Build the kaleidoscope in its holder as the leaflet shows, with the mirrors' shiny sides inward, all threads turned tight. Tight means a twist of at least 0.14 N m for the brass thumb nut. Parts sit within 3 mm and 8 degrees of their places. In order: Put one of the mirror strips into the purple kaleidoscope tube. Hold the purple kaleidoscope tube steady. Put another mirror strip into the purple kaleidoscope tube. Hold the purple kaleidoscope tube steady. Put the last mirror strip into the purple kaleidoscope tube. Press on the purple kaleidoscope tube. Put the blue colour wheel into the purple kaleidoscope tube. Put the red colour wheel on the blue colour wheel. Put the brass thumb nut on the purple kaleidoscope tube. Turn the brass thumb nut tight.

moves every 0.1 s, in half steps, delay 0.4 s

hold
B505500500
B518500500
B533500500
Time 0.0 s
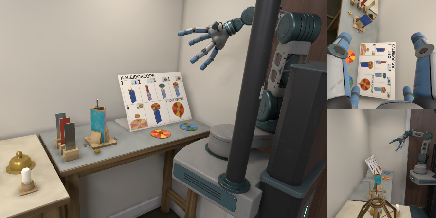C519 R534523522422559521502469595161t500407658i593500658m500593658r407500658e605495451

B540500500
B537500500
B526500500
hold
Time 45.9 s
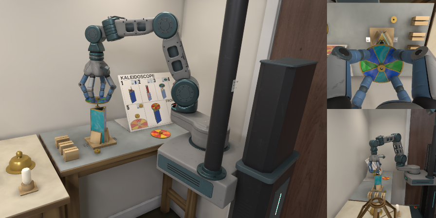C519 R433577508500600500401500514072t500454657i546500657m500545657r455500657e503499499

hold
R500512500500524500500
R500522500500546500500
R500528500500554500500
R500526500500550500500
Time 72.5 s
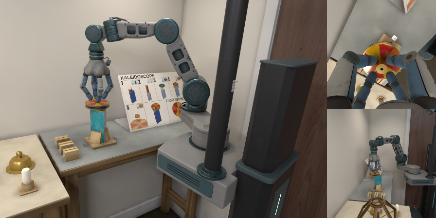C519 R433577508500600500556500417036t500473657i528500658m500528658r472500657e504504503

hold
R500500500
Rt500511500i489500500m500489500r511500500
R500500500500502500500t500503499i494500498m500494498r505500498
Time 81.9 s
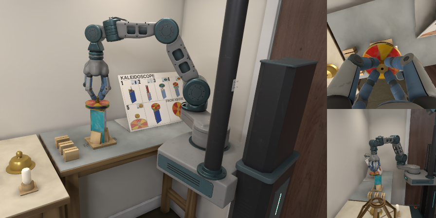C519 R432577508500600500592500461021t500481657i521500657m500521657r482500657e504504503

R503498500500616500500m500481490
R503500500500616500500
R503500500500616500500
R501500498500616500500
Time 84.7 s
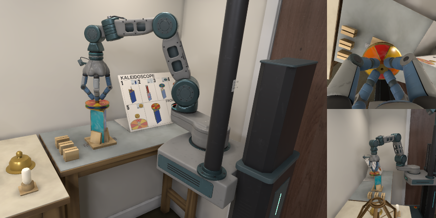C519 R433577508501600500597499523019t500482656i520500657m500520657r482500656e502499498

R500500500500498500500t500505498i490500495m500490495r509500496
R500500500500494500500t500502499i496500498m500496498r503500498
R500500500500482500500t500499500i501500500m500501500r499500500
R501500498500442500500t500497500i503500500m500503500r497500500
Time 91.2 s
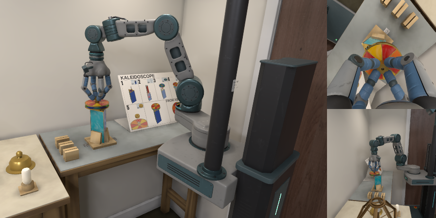C519 R433577508501600500455500589019t500483656i521500656m500520656r483500656e504501500

R500500503500616500500i482498491m499482491r516498491
R499498502500616500500i482498491m499482491r516498491e500498500
R497498500500602500500i482498491m499482491r516498491
R499498502500580500500i482498491m499482491r516498491
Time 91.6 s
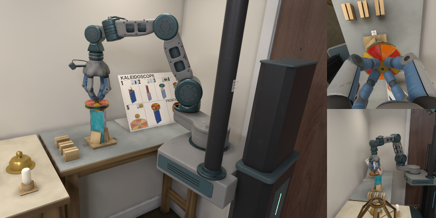C519 R433577508500600500528500596019t500483656i521500656m500520656r483500656e503500500

R500498500502550501500i482498491m499482491r516498491
R500498500502522501500i482498491m499482490r516498491
Ri482498491m499482490r516498491
Ri482498491m499482490r516498491
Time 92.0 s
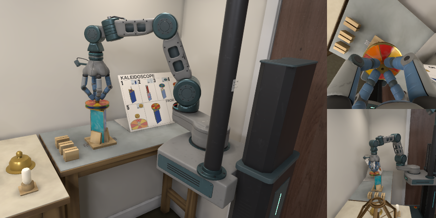C519 R432577508501600500593500536019t500483656i521500656m500520656r483500656e503500499

Ri482498491m498482491r516498491
Ri482498491m498482491r516498491
R500498500500496500500t500506497i491499496m499491496r508499496
R500498500500492500500t500499500i499500500m500500499r500500499
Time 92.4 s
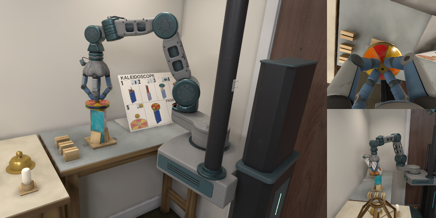C519 R432577508500600500599500513019t500483656i521500656m500520656r483500656e503499499

R501498498500464500500t500498500i502500500m500502500r498500500
R501498498500422500500t500496500i504500500m500504500r496500500
R501500498500392500500t500493500i506500500m500506500r493500500
R501500498500380500500t500492500i507500500m500507500r491500501
R501500498500380500500i502500500r494500501
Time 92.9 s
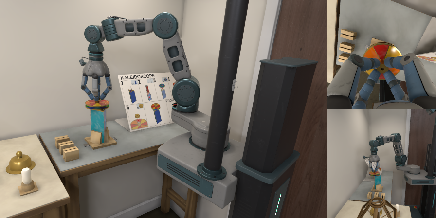C519 R432577508500600500599500516020t500482657i522500657m500521656r483500656e503499499

R502500501500380500500t500498501m500500501
R502500501500380500500
R502500501500380500500e502510511
R503500500501380498500m500499500
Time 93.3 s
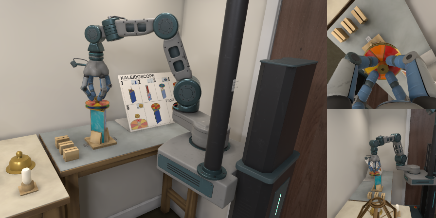C519 R432577508500600500565500576033t500475657i527500657m500527656r476500656e503500499

R502500501501380498500i500500501
R500500500500380500500
R500500500498380499500
R502500501500382500500
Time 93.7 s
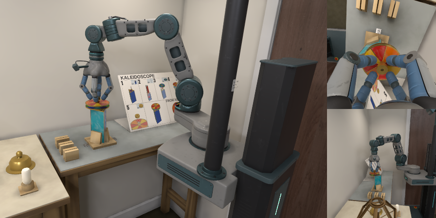C519 R433577508500600500493500600036t500473658i527500657m500528657r473500657e504501501

R499500502500382500500
R500500500500380500500
R500500503500380500500
R500500503500380500500
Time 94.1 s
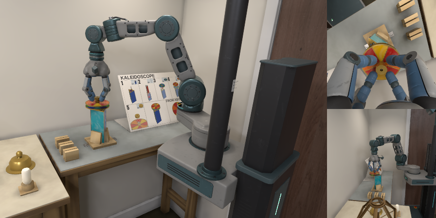C519 R433577508500600500412500548035t500473658i528500658m500527657r473500657e504502502

R499500502500380500500
R498500499502392501500
R500500500502416501500
R500498500500446500500
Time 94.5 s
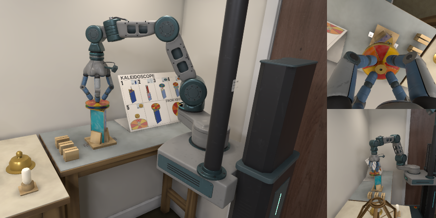C519 R433577508500600500407500462035t500473658i528500658m500527657r473500657e504502502

R500500500500476500500
R500500500
hold
R502500501500500500500
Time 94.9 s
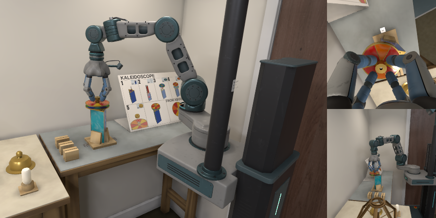C519 R433577508500600500460500408035t500473658i528500658m500527657r473500657e504503503

R500500500
Rt500506500i489500500m500489501r510500501
R500500500500502500500m500489501
Rt500506500i494500500m500495500r506500500
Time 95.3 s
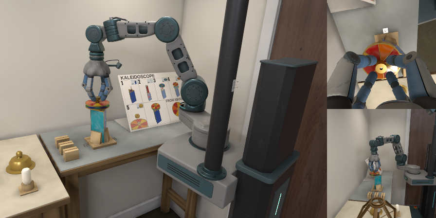C519 R433577508500600500470500404035t500473658i528500658m500527657r473500657e504503503

R500500500501502498500t500506499m500498499r501500499
R500500500501504498500t500507497i488500494m500488494r512500494
R500500500500504500500t500513493i477500488m500476488r523500488
R500500500499530502500t500518489i469500481m500469481r531500482e504506505
R502498501500576500500m500471482r529500483
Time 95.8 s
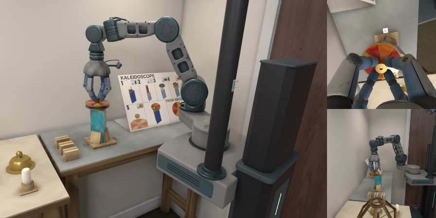C519 R433577508500600500470500405024t500478658i521500659m500520659r479500659e504503503

R503498500500608500500
R501498498500618500500i472500483
R501498498500620500500
R501498498500620500500
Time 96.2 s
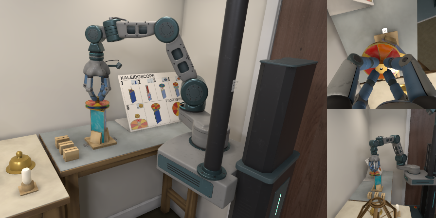C519 R433577508500600500461500408019t500480657i519500658m500518657r481500657e504503503

R501498498500620500500
R501498498500620500500
R500498497498620499500e499500502
R500500497498620499500
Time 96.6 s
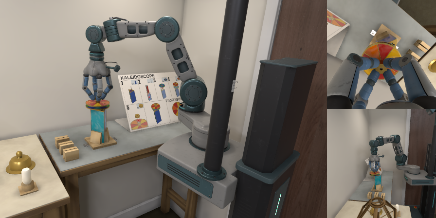C519 R433577508500600500405500467019t500481656i518500657m500518657r481500657e504502502

R501500498500620500500
R500500497500620500500
R500500497500618500500
R500500500499618502500
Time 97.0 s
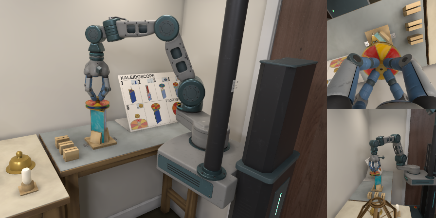C519 R433577508500600500415500553019t500481656i518500657m500518657r481500657e504502501

R500498500499608502500
R500498500500586500500
R500498500500556500500t500515492i472501483r528501483
R500498500500526500500
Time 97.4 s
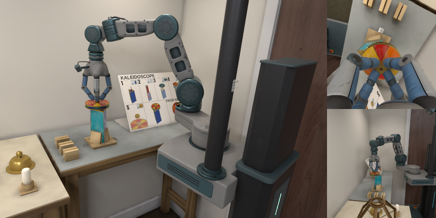C519 R433577508500600500487500599018t500481656i518500657m500518657r481500657e503501500

hold
hold
Rt500512495i478501488m500478488r522501488
Rt500504498i492500496m500492496r508500496
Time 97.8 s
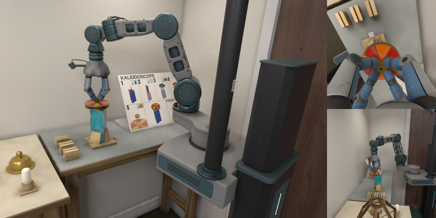C519 R433577508500600500548500588018t500481656i518500657m500518657r482500657e503500499

Rt500499500i501500500m500501500r499500500
Rt500497500i503500500m500503500r497500500
Rt500495500i505500500m500505500r495500500
Rt500481500i519500499m500519499r482500499
Rt500483501i519500500m500523499r481500500
Ri515500500m500518499r485500500
Ri506500500m500507500r494500500
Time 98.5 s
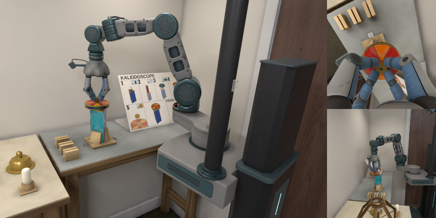C519 R433577508500600500550500586021t500479656i520500658m500520658r480500658e503500499

R500500500m500499500r498500500
R500498500
R500482500e504502505
R501462498
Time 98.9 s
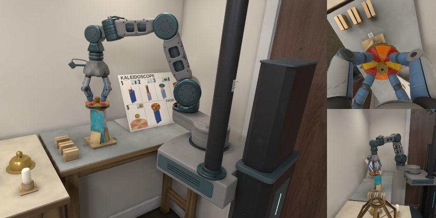C519 R433577508500600500551500586056t500463657i536500657m500538657r464500657e503500499

R508442496501492506500
R515432493505482511500
R531444487512468518500
R543464481518454527500
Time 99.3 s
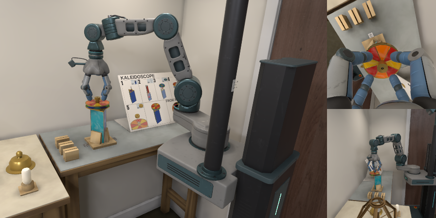C519 R432575508500600500551500586060t500461657i539500657m500540657r460500657e503500500

R551474477524444529500
R552478478529444528500
R549480478532446527500
R548482480532450525500
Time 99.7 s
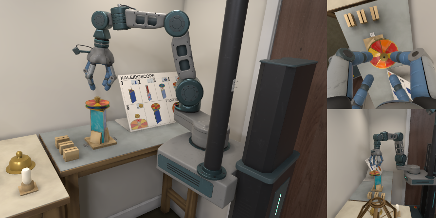C519 R435563506492600504539500592060t500461657i539500657m500539657r460500657e513497498

R538486485527462517500
R523490492520476509500
R509496494509488504500
hold
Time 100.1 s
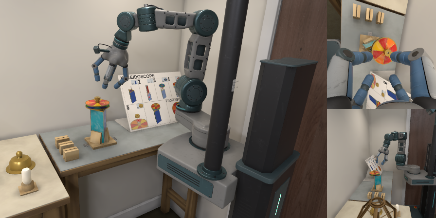C519 R445558502466593515501484599060t500461657i539500657m500539657r460500657e538494499

R500500500
hold
hold
hold
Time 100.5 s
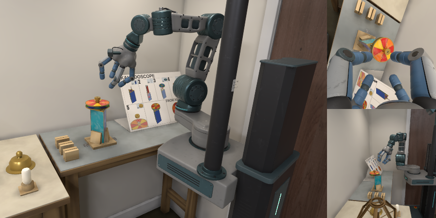C519 R451556500454586520483469594060t500461657i539500657m500539657r460500657e547497505

hold
R501502498
hold
hold
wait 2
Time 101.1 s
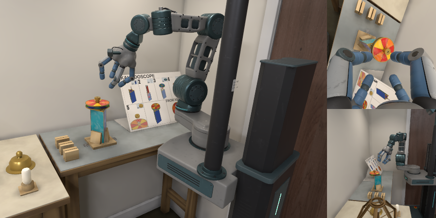C519 R451556500454587520483469594060t500461657i539500657m500539657r460500657e547496505

hold
hold
hold
hold
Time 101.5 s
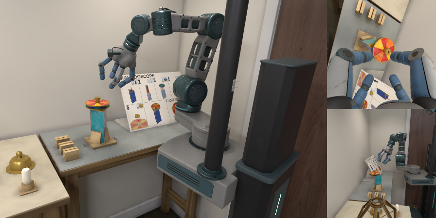C519 R451556499454587520483469594060t500461657i539500657m500539657r460500657e547497505

hold
hold
hold
hold
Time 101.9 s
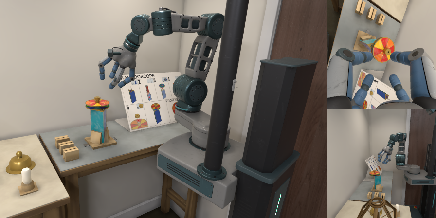C519 R451556499454587520483469594060t500461657i539500657m500539657r460500657e547497505

done
